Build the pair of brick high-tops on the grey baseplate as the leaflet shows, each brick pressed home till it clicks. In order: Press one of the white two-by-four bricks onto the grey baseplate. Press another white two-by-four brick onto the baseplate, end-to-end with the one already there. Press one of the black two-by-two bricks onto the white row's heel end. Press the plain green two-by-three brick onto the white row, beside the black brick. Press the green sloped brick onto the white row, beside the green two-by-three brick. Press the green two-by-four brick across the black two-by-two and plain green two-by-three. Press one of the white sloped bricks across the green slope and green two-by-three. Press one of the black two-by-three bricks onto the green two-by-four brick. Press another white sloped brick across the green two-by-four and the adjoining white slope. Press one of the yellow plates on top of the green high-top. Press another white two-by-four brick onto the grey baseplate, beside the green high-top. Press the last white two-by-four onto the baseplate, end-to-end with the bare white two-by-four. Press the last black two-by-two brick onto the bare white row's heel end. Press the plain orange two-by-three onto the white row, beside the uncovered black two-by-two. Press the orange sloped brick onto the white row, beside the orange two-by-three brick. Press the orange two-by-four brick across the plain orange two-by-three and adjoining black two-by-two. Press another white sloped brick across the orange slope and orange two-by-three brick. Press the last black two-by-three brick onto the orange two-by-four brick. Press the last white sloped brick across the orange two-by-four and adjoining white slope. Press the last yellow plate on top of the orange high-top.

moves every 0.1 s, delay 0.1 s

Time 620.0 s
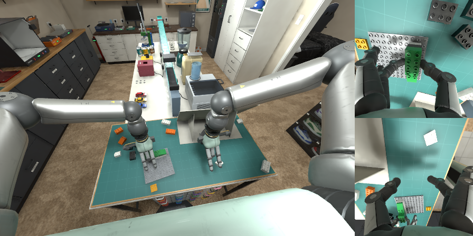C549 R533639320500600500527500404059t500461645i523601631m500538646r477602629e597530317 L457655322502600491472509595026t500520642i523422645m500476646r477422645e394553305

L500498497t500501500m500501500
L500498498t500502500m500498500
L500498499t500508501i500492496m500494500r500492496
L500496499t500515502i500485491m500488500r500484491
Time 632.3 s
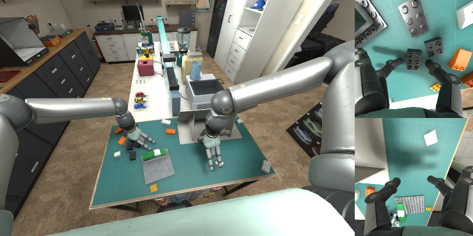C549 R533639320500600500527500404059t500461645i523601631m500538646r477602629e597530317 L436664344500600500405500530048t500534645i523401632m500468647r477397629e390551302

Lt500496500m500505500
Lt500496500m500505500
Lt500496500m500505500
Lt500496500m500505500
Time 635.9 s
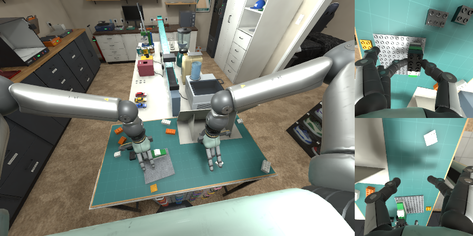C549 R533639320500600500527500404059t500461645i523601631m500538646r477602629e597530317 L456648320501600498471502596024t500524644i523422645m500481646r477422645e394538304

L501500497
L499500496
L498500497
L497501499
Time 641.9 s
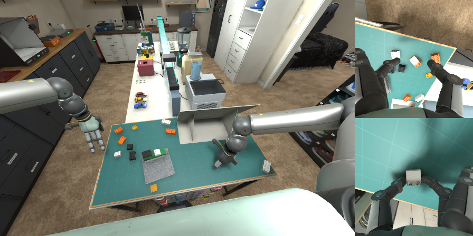C549 R557665311500600500581500559030t500476645i523600632m500523646r477602629e620554300 L393638342500600500471500596059t500539645i523399631m500462646r477399630e368535280

R497491499500502500500t500511496i500501499m500483494r500498502
R491484500500506500500t500522491i500498501m500466484r500494505
R475481502500515500500t500530484i500495504m500455472
R459481503500524499500i500494505m500456473r500494505e463491535 Le501502502
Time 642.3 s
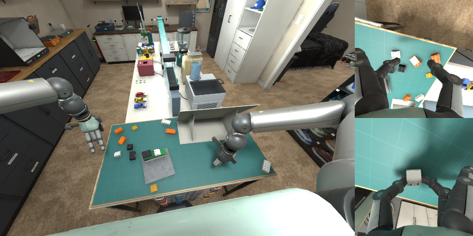C549 R554660312500600500585500552026t500478645i523597634m500521646r477599632e619553302 L393638342500600500471500596059t500539645i523399631m500462646r477399630e367535280

R449481505500529499500t500530485i500495503m500455473r500494505e451490540 L499500499e501502502
R444481506500532500500i500497502r500494505e447492538 Le501500501
R445483505500533500500i500497502r500493505e446494531
R445484504500533500500i500494503
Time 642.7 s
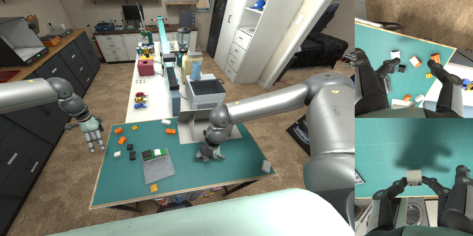C549 R532652315500600500599500510025t500479644i523590639m500521646r477593637e601549317 L393638342500600500471500596059t500539645i523399631m500462646r477399630e368535280

R445485504500532500500e441488522
R445486505501533500500r500498501e442483518
R444487506501534500500i500495503r500497501e443491512
R444488505500533501500i500494503r500497502e446487507
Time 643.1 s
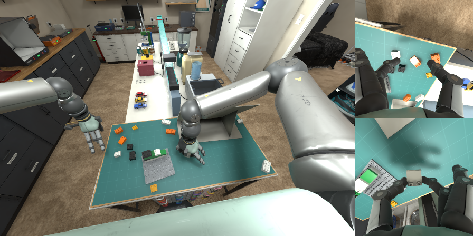C549 R510646317500600500594500467025t500479644i523585642m500521646r477589640e575544328 L393638342500600500471500596059t500539645i523399631m500462646r477399630e368535280

R444490505500533501500r500496502e446488503
R445490505501533501500i500497501r500495503e444487498
R447492504501533500500i500498501r500498501e449492496
R450493505500530501500r500498501
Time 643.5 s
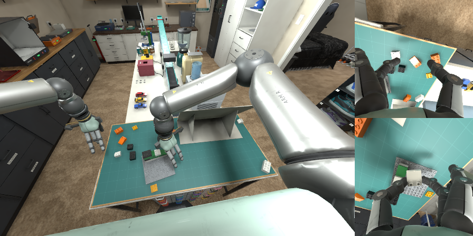C549 R482642320500600500562500421025t500479644i523579645m500521646r477583643e551539330 L393638342500600500471500596059t500539645i523399631m500462646r477399630e368535279

R459497503500524501500
R471500502500519501500e472503494
R485502501501511501500e480496494
R494502501501504500500r500498501e488495496
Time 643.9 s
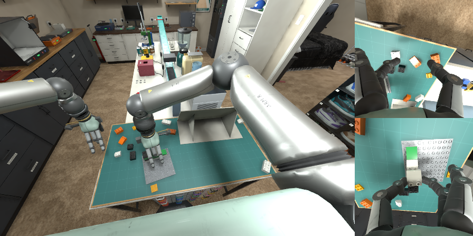C549 R465641322499600499531499405025t500479644i523578645m500521646r477582644e534540328 L393638342500600500471500596059t500539645i523399631m500462646r477399630e368535280

Re494498498
R501500499500500501500
hold
hold
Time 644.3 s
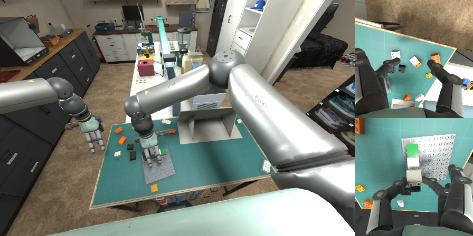C549 R464642323499600500530500405025t500479644i523578645m500521646r477581644e532538327 L393638342500600500471500596059t500539645i523399631m500462646r477399630e368535280

hold
hold
R502499499
R503499499
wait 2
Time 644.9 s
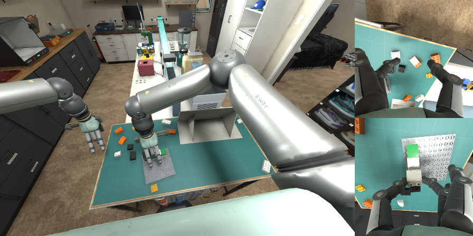C549 R465642323499600500530500405025t500479644i523578645m500521646r477581644e532538328 L393638342500600500471500596059t500539645i523399631m500462646r477399630e368535280

hold
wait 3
R502502500498500499500
R502506500497500499500
R502511500498500499500
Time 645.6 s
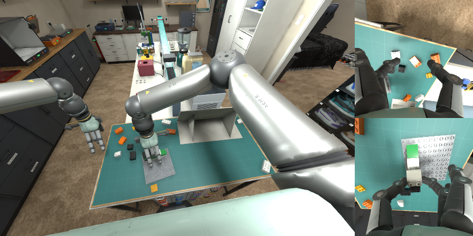C549 R465642323500600498530498405025t500479644i523578645m500521646r477581644e532539328 L393638342500600500471500596059t500539645i523399631m500462646r477399630e368535280

R502514499
R501511499
R500506499
R500503499
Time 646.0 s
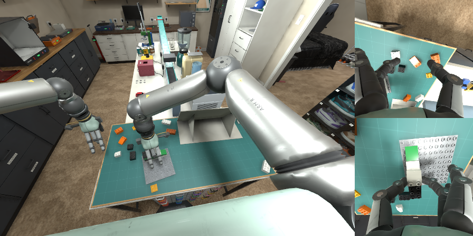C549 R465647323501600496530496405025t500479644i523578645m500521646r477581644e531542328 L393638342500600500471500596059t500539645i523399631m500462646r477399630e368535280

R500501500
R501500498
R501500497
R501501497
